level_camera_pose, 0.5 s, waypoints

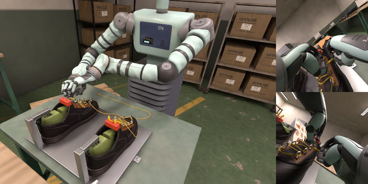R -287 388 574, 8 61 -79, -27 -75 -61, 0, tips 15 33 91, 16 44 92, 6 38 54. L -255 369 569, -36 88 -30, 41 44 80, 6, tips 14 -26 90, 15 -53 91, 6 -36 62. Base. Camera 491, 3 50 86, 100 -6 0
R428597393508561421473425439000t500500500i500500500m500500500 L436592392464588470541544580006t500500500i500500500m500500500 B500500500

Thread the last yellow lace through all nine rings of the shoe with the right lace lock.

R425596396494568427476428435000t501507497i501494496m500500501 L433592394456588485544536582005
